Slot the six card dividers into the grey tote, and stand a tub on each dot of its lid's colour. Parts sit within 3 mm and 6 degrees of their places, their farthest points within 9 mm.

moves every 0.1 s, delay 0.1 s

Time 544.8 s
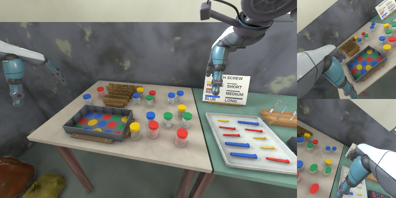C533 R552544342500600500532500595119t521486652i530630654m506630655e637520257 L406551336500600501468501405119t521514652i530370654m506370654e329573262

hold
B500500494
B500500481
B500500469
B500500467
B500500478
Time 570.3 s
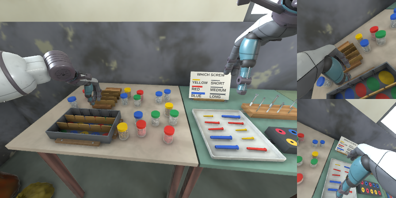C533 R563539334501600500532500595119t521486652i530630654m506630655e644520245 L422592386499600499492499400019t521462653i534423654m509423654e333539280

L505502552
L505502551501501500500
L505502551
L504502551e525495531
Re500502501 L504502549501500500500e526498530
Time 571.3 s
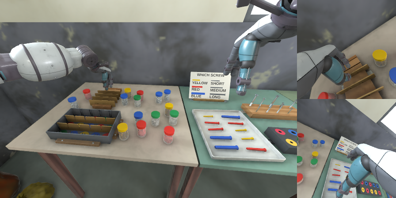C533 R563540334501600500532500595119t521486652i530630654m506630655e644521245 L426594429500600499491499400019t521462653i534423654m509423654e355534310

hold
L499511499t500498500i499501500m500502500
L499521498t500495500i499505500m500505500
L499523498
L500517499t500496500i500505500m500505500
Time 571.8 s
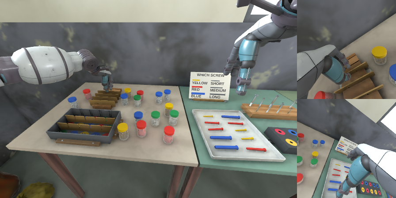C533 R564540334500600500532500595119t521486652i530630654m506630655e645522245 L426599428499600500491500400013t521459653i533426655m509426655e355535309

L500509500t500496500i500505500m500505500
L500503500t500496500i500505500m500505500
Lt500496500i500505500m500505500
Lt500496500i500505500m500505500
Lt500499500i500501500m500501500
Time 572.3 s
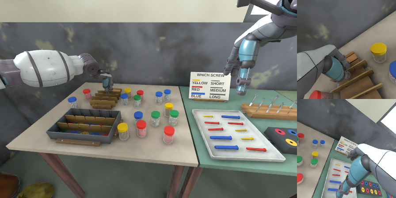C533 R564540334500600500532500595119t521486652i530630654m506630655e645522245 L426603428500600500491500400001t521454653i534433655m509433655e355536310

Lt501494498i499502499m500502498
Lt501488496i499504498m499504497
Lt502485495i499507497m499507496
hold
L500498500i498507497m500508497
L500489500
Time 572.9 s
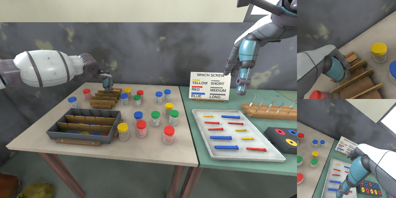C533 R564540334500600500532500595119t521486652i530630654m506630655e645522245 L426603428500600500491500400000t521452653i534434654m509433654e355536310

L500477500m499507497e498496497
L500468498500502500500e498496498
L498466494500504500500
L495470487500508500500
L492475480500513499500
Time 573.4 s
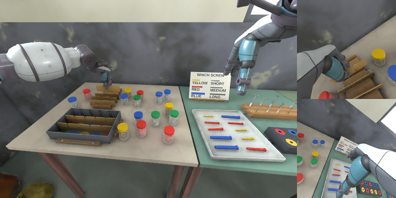C533 R563540334500600500532500595119t521486652i530630654m506630655e645522245 L426591427499600500488500401000t521452653i533434654m509434654e354534308

L490484474499516499500
L488490472499518500500
L489495472499519500500
L489498472500519499500
L489500472499518499500
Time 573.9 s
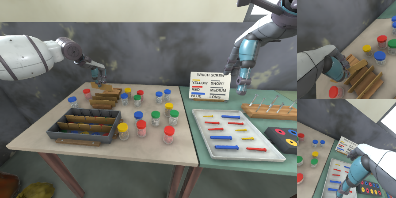C533 R563540334500600500532500595119t521486652i530630654m506630655e645522245 L421583414499600500461500408000t521452653i533434654m508434654e344535297

L488501471499518499500
L489501471499519500500
L488502471499519500500
L489502472499518499500
L489503472499518499500
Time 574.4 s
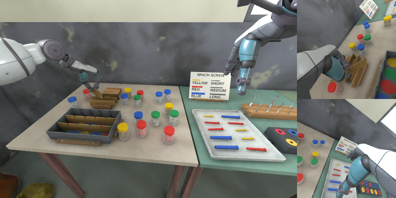C533 R563540334500600500532500595119t521486652i530630654m506630655e645521245 L415583399499600501432500427000t521452653i533434654m508434654e336538285

L489504471499519500500
L489505471499519500500
L489505471498519500500
L488505471498518500500
L488505472499518500500t501486495
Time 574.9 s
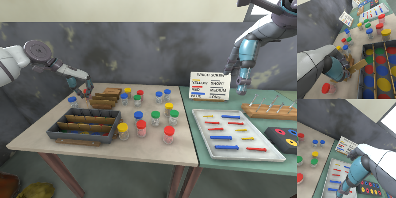C533 R563540334500600500532500595119t521486652i530630654m506630655e645521245 L409584384500600501411500453000t521452653i533434654m508434654e331541276

L488505472499519500500
L489505471499519500500
L489505471498518500500
L489505471498518500500
L489505473499518500500
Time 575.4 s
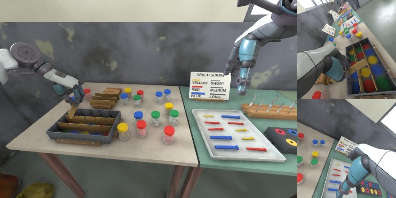C533 R563540334500600500532500595119t521486652i530630654m506630655e645521245 L403587368500600501401500485000t521452653i533434654m508434654e328544268

L491504478499515500500
L494503484499511500500
L497502491499506500500
hold
hold
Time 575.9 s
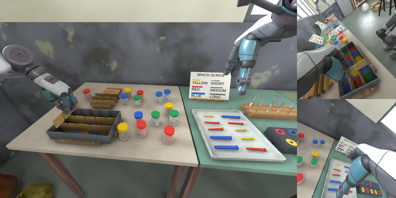C533 R564540334500600500532500595119t521486652i530630654m506630655e645521245 L399589358500600501400500509000t521452653i533434654m508434654e326546264

hold
L502504500502502500500
L504508499505503500500
L503509499504502500500
Re499500500 L501509499e499498497
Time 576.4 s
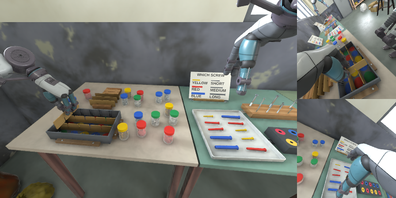C533 R563540334500600500532500595119t521486652i530630654m506630655e645521245 L400590358500600504401500511000t521452653i533434654m508434654e326546264

L500507498
L500506496
L499506497499500500500
L499508500497500500500
L499512502496500500500
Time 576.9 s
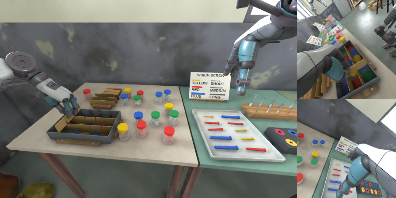C533 R564540334500600500532500595119t521486652i530630654m506630655e645522246 L400594357500600505401500512000t521452653i533434654m508434654e326546263

L500516502496500500500
L499521501
L498522500
L498521499
L498521499
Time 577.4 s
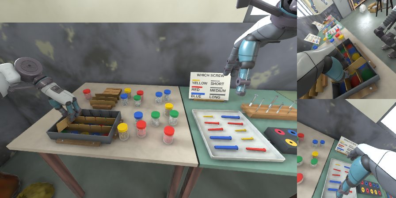C533 R564540334500600500532500595119t521486652i530630654m506630655e644522246 L400600358500600500401500512000t520452652i533434654m508434654e327546266

L498517500
hold
hold
L499499500
L499490500
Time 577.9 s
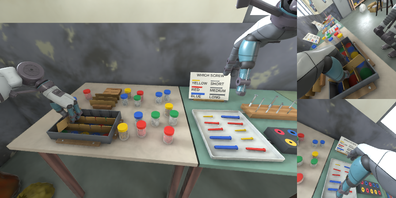C533 R564540334500600500532500595119t521486652i530630654m506630655e644522246 L400604359500600500401500512000t520452652i533434654m508434654e327546266

L499482501
L500476500
L501475499
L500478499
L500487501
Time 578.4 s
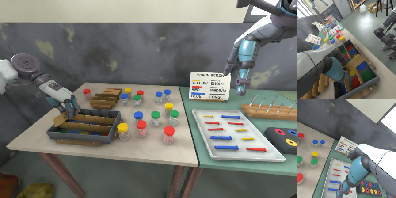C533 R564540334500600500532500595119t521486652i530630654m506630655e645522246 L400595358500600500401500512000t520452653i533434654m508434655e327546265

hold
hold
hold
hold
L500505499508500500500
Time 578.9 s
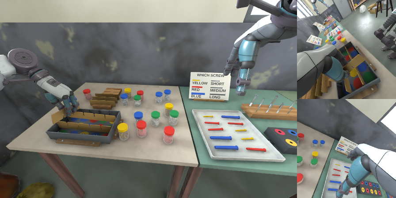C533 R564540334500600500532500595119t521486652i530630654m506630655e645522246 L400592358500600500401500512000t520452653i533434654m508434654e327546266

L500510499516499499500
L499512498519498498500
L499513498519498498500
L499513500512499499500
L499512501
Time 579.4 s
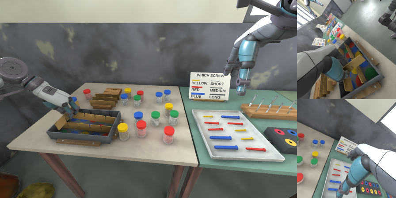C533 R564540334500600500532500595119t521486652i530630654m506630655e645522246 L400597359502596527400499509000t520452653i533434654m508434654e323551254

L500509499
L500507497
L499506497499500500500
L499507499497500500500
L500508501496500500500t503486496m500508496
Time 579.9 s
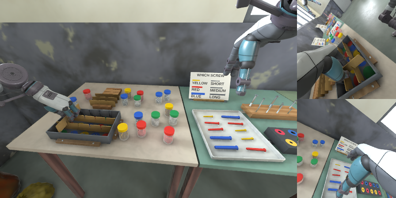C533 R564540334500600500532500595119t521486652i530630654m506630655e645522246 L400600358502596527400499510000t520452653i533434654m508434654e323552251

L501508503497500500500
L500507502
L500507501
L500506500
L500505500
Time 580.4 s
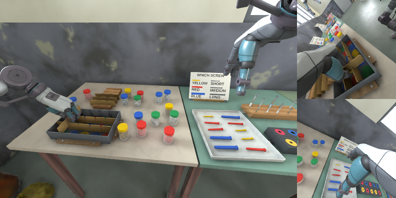C533 R564540334500600500532500595119t521486652i530630654m506630655e645522246 L400603358502597523400500510000t521452653i533434654m509434654e323551253

hold
hold
hold
L500500500
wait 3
Lt501491497i500504499m499505498
Lt500499500i500501500m500501500
Lt500501500i500499500m500499500
hold
Lt500501500i500499500
Li500499500m500499500
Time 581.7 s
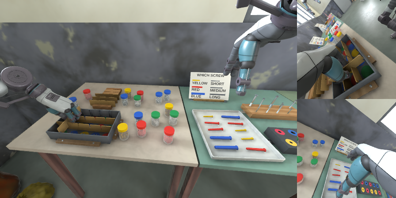C533 R564540334500600500532500595119t521486652i530630654m506630655e645522246 L400604358502597523400500510002t520455653i533433654m510433655e323551253

Lt500504500i500496500m500496500
Lm500495500
hold
Lt501500500i500498500m500497500
L500499501498500500500
L500496502494500501500
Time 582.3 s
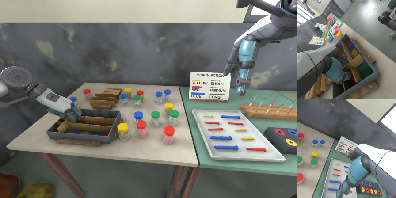C533 R564540334500600500532500595119t521486652i530630654m506630655e645522246 L400604358502597523400500510010t520458653i533428654m510427654e323551253

L500493503491500501500i500499500
L499491503489500501500
L499490502489500501500
L499490502490499501500
L499492502491499501500
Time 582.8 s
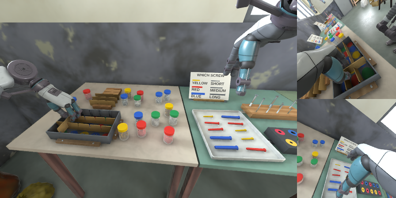C533 R564540334501600500532500595119t521486652i530630654m506630655e645522245 L399600358501600508400500510010t521457653i533427654m510426654e325548261

hold
hold
hold
hold
L500498500
L500497500
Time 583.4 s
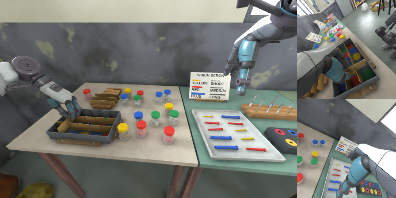C533 R564540334500600500532500595119t521486652i530630654m506630655e645522246 L399598359500600500400500509010t521457653i533427654m510426654e327547265

hold
hold
hold
Lt500496500i500502500m500504500
Lt500495500i500504500m500505500
Lt500495500m500505500
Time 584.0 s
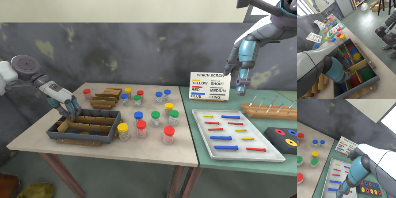C533 R564540334500600500532500595119t521486652i530630654m506630655e645522246 L399598359500600500400500509007t521456653i533428654m510428655e327547265

Lt500495500i500504500m499506500
Lt500495500i500504500m499500500
Lt500499499i501500500m500502499
Lt501493497i500502498m500504497
Lt501487495i499505497m499508496
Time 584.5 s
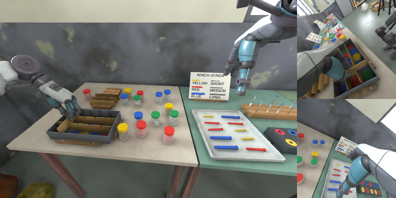C533 R564540334500600500532500595119t521486652i530630654m506630655e645522246 L399598359500600500400500509001t521452654i534431655m509431655e327547265

Lt502482494i498508497m499510496
Lt502484494m499509496
L500501500
L500505500
L500509500
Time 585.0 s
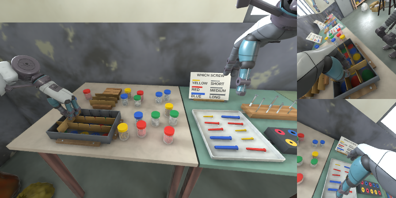C533 R564540334500600500532500595119t521486652i530630654m506630655e645522246 L399598359500600500400500509000t521450653i534432654m509432654e327547265

L500512500
L500512499
L499512499
L499512499
L500512499
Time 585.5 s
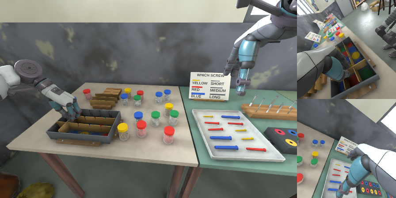C533 R564540334500600500532500595119t521486652i530630654m506630655e645522246 L399602359500600500400500509000t521450653i533432654m509432654e327547265

L500510500
L499507500
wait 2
L499504500t502488496i499505498m499506497
L499503500499499500500t501496499i500502499m500502499
Lt500501500i500499500m500499500
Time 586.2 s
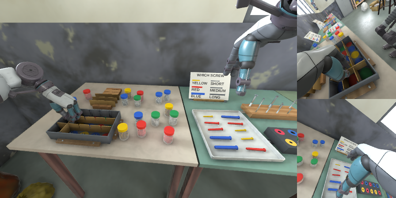C533 R564540334500600500532500595119t521486652i530630654m506630655e645522246 L399604359500600500400500509000t521450653i533432654m509432654e326547265

hold
Lt500501500i500499500m500499500
L500500500i500499500
L500489500t500503500i500497500m500497500
L501478501501499500500t500508500i500493500m500492500
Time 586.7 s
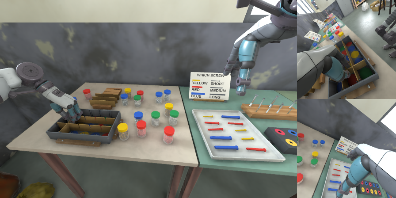C533 R564540334500600500532500595119t521486652i530630654m506630655e645522246 L399604359500600500400500508002t521453653i534430654m509430654e327547265

L504473507501495500500t500508500i500492500m500492500
L507474514500490500500i500495501m500495500
L509483521499485500500
L510494524500482500500
L511500525500481500500
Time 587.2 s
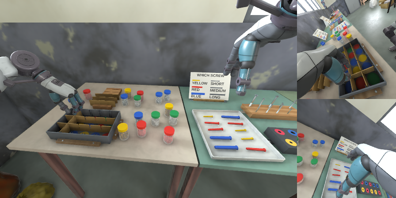C533 R564540334500600500532500595119t521486652i530630654m506630655e645522246 L402593364500600500400500494018t521461653i534422655m509422654e327546267

L511501525500481500500
L511501525501481500500
L511501525501481500500
L511502525501481500500t500501500
L511502526501481500500
